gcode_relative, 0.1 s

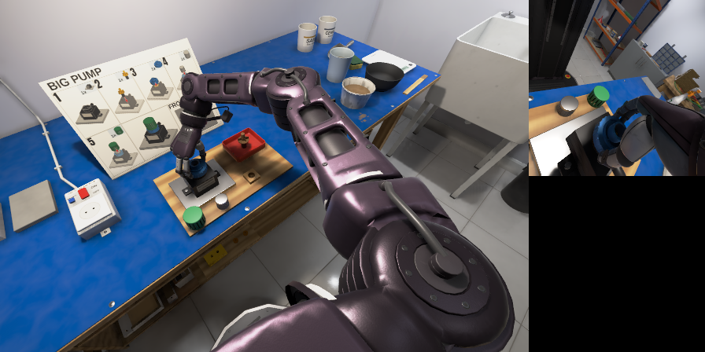R 538 -129 103, 0 0 -100, -44 90 0, 50, tips 13 8 105, 20 71 105, 5 71 105, -8 36 47, -19 36 43. Base. Camera 111 -46 580, 48 -36 -80, -60 -80 0

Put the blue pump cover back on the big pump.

G91 G1 X0.0 Y0.1 Z-1.9 A0.0 B0.0 C0.0 S35.6
